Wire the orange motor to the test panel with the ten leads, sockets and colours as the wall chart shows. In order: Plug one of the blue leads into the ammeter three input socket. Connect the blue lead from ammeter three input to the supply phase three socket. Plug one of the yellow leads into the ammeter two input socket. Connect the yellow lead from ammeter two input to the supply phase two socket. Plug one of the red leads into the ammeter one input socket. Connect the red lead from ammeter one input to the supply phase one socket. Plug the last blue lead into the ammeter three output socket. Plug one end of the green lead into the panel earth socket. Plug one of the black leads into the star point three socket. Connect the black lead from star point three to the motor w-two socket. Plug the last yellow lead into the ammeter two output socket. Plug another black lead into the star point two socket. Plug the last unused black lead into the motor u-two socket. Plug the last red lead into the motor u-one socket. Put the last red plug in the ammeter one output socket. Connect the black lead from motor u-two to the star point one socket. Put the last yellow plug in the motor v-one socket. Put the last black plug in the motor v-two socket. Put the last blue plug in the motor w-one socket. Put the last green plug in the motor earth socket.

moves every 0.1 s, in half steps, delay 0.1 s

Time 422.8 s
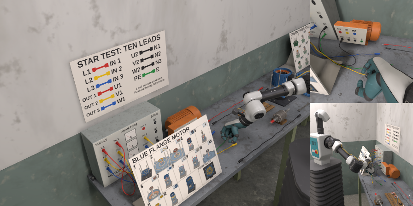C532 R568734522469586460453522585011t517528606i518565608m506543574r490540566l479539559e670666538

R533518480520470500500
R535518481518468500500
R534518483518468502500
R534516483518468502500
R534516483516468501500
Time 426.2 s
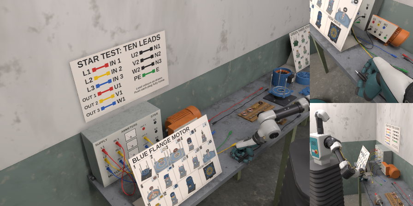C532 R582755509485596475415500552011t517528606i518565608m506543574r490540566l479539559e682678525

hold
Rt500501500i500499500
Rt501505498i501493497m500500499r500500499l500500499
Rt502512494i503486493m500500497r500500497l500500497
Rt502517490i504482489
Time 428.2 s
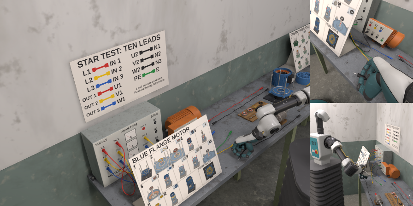C532 R581746510486596475417503556000t517536605i519556607m506544563r490541556l478541551e679671532

R483412503497530483500t502509495i502490494
R483404503499534485500t502511494i502489493
R485398503498536487500t502513493i502487492
R485394505498536489500t502515491i502485490
R484390507500536492500t503517489i500484488
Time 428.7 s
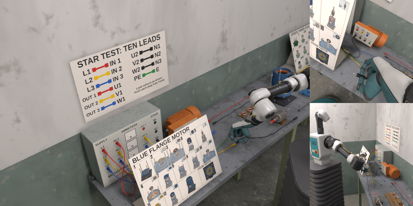C532 R577723511491596475437513576000t518537605i523556607m506545562r490543556l478541551e667661541

R484390509499534494500t503517490
R480388508496532497500t504519489i503481487
R477390512494528501500
R471390514489524506500
R465394519485520511500
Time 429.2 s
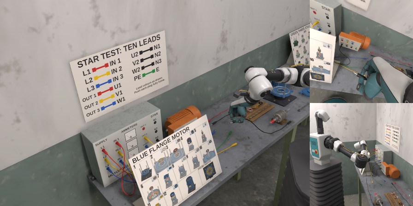C532 R573695514487596476463517591000t517537605i519556608m506545562r490543556l478541551e654661544

R453410521482520517500
R440434524480522520500
R426464522476522519500
R416488522476524519500
R410508518476526518500
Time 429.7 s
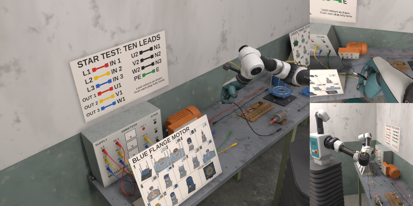C532 R560675520468588465478529593000t518537606i519556608m506545562r490543556l478541551e644660544

R413518517477528514500
R416526513476528509500
R418530510476530507500
R421536506476530505500
R424540503475530503500
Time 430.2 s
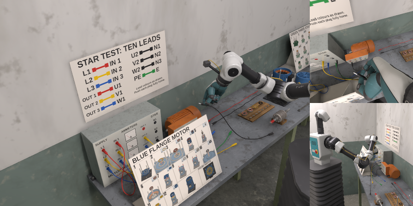C532 R537680525450575457496548588000t518537606i519556608m506545562r490543556l478541551e627677534

R427542497475530503500
R430544494475532501500
R435544491475532501500
R437544487475530501500
R442544486478530499500
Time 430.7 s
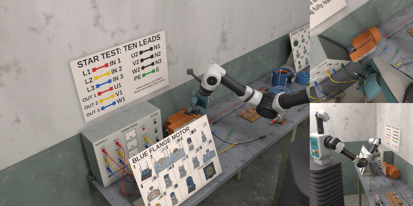C532 R518691525437564456517567572000t518537605i519556608m506545562r490543556l478541551e612684521

R444544482478532499500
R447544479478532499500
R450542477477532501500
R452542476477530501500
R456538477480530500500
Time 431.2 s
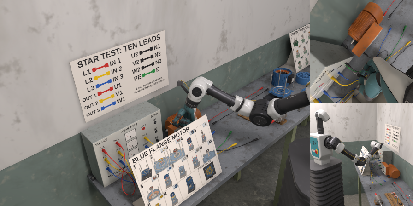C532 R502704521426555462535580549000t518537605i519556608m506545562r490543556l478541551e602686511

R462534478484526501500
R470528479485522501500
R479520483490516500500
R486510489494512501500t504517490i504483487r500500499
R493504493t503512494i503486491m500500499l500501499
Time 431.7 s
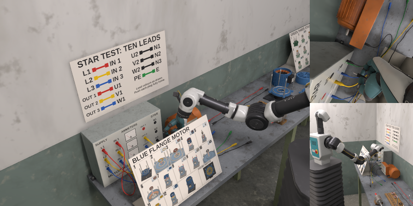C532 R492713516419550471543586528000t518537605i519556608m506545562r490543556l478541551e595685504

R499498496498502500500t503508497i502490494
Ri502491494
R502496498500500500500
Rm500500501l500500501
hold
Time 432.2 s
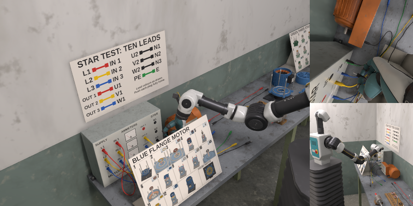C532 R491714516418550472544586525000t519536606i519556608m506545562r490543555l478542550e595685504

hold
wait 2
R503494496
R505494497
hold
hold
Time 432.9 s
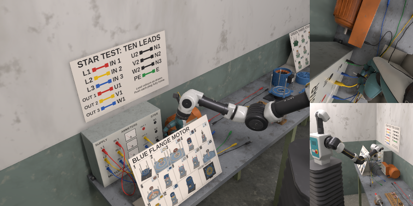C532 R491713516418550472544586525000t519536606i519555608m506545562r490543555l478542551e595685504

R501496496
hold
R495500505503498505500
R483508521506494509500
R477514530508492512500
R478512528508494512500t501509495i502490493
R485506521506496509500t502512494i503488492
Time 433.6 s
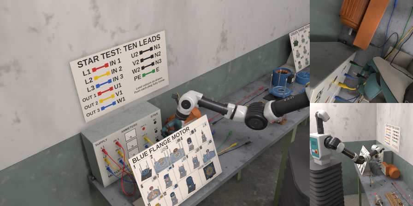C532 R488715519416546471538587530000t519536606i519555608m506545562r490543555l478542551e594684505

R491502513505498507500t502511494i503489492
R497500505t501508496i502491494
hold
hold
hold
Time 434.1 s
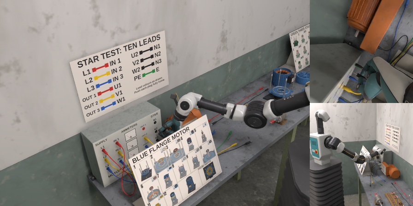C532 R485717523415543471533588533000t518536606i519555608m506545562r490543555l478542551e594683506

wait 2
R498496498
R498496500
R496496501
R495496505
R495494505
R497494505
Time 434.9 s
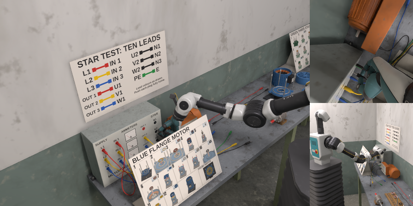C532 R484717524414543471533588533000t518536606i519555608m506545562r490543555l478542551e593682506

R499496504502498500500
R499496504
R499496504
R499494504
Rt502510495i502489492
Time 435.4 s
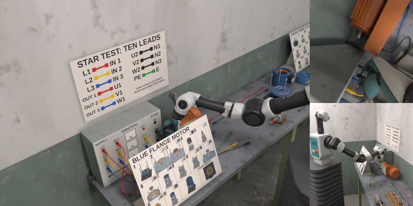C532 R483717525415543470533588534000t518536606i519555608m506545562r490543555l478542551e592680506

Rt502513494i503487491
Rt503514492i503485489
Rt503516491i502483487
Rt504518490i504482486
Rt504519489i505481486
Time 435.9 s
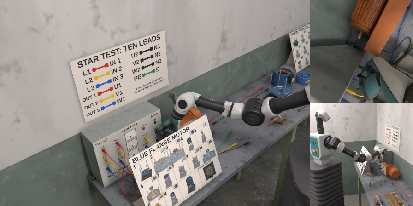C532 R483717526415543470533588534000t517537606i519556608m506545562r490543555l478542551e592680507

hold
hold
R498494502
R494494507
R492492511498500500500
